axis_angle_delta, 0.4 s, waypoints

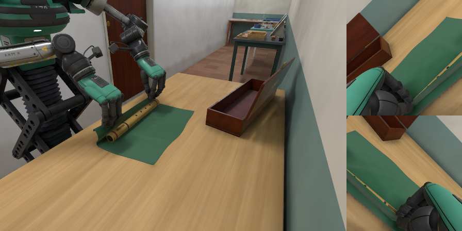R 477 -98 837, -1 -1 -100, 99 16 -1, 0, tips 15 40 125, 22 51 126, 4 48 126, -12 47 121, -27 49 109. L 475 111 836, -1 -1 -100, -99 13 1, 0, tips 15 -38 126, 22 -49 125, 4 -47 126, -12 -47 122, -27 -49 109. Base. Camera 864 -473 1134, -40 78 -48, 88 47 2

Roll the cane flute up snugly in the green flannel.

right position: 4.3 0.0 -0.6; rotation: 0.42 -0.82 -0.40 0.6; thumb: 0.2 1.8 -0.7; index: -0.1 -1.0 -0.4; middle: 0.1 -0.4 -0.2; ring: 0.0 0.1 0.0; little: 0.0 0.1 0.0
left position: 4.3 0.0 -0.5; rotation: 0.75 -0.66 0.08 0.3; thumb: 0.2 -2.1 -0.7; index: -0.2 0.9 -0.3; middle: 0.0 0.4 -0.2; ring: 0.0 0.0 0.0; little: 0.0 -0.1 0.0
base: 0.0 0.0 0.0
